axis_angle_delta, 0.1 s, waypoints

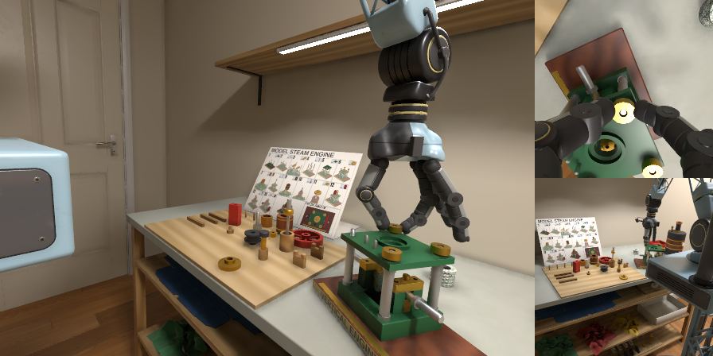R 633 -215 961, 1 0 -100, 54 -84 1, 17, tips 0 -21 175, 30 108 170, 0 19 178, -30 95 176. Camera 132 -349 1096, 73 66 -15, 68 -74 5

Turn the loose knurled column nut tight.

position: -0.3 -0.3 0.2; rotation: 0.28 0.74 0.61 0.9; gripper: 0.8; thumb: 0.0 -0.1 0.0; index: 0.0 0.1 0.0; middle: 0.0 0.0 0.1; ring: 0.0 0.0 0.0
